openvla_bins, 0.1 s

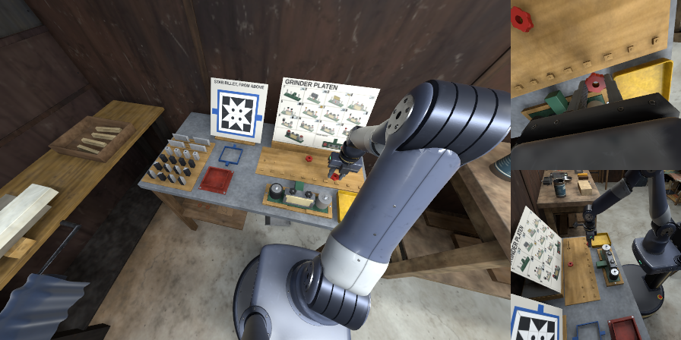R 346 26 738, 0 58 81, 97 21 -15, 33. Base. Camera 703, 0 -59 -81

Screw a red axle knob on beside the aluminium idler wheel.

119 134 112 129 120 120 64 128 128 128
